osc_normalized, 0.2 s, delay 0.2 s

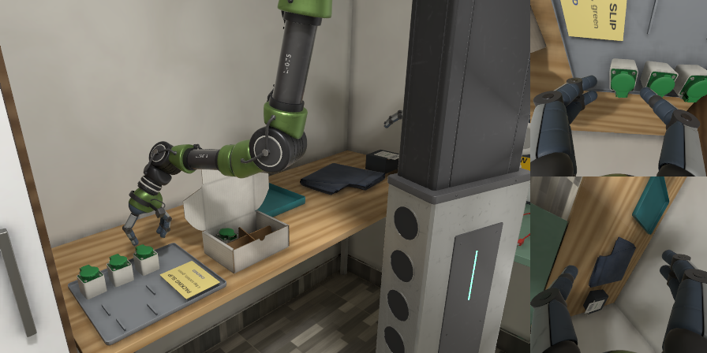R 427 -350 291, 53 41 -74, 37 68 64, 118, tips 0 -68 146, 12 67 147, -12 67 147. L 423 539 118, 16 4 -99, -28 96 0, 60, tips 0 39 146, 12 -38 146, -12 -38 146. Base. Camera -629 618 653, 86 -36 -35, -40 -92 -3

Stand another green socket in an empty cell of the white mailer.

[0.000, 0.000, 0.000, 0.000, 0.000, 0.000, -0.86, 0.000, 0.000, 0.000, 0.000, 0.000, 0.000, 0.000, 0.000, 0.000, 0.005, 0.005, -0.001, -0.001, -0.004, -0.001, 0.04, 0.000, 0.000, 0.000, 0.000, 0.000, 0.000, 0.000, 0.000, 0.000, 0.000, 0.000, 0.000]
